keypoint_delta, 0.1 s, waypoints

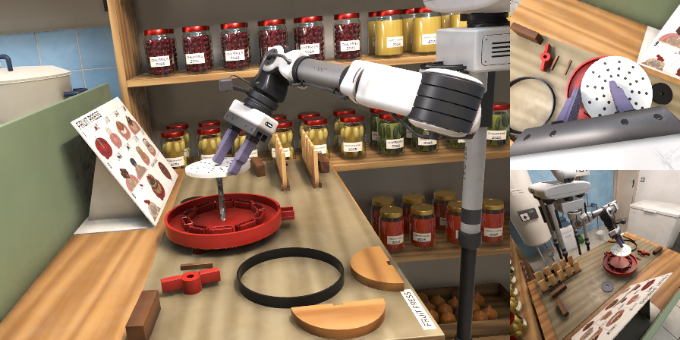R -78 257 976, -56 80 -19, -53 -18 83, 51. Base. Camera 432, -2 27 96, 100 8 0

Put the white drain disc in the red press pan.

R499500504492499510501499499 B500500500
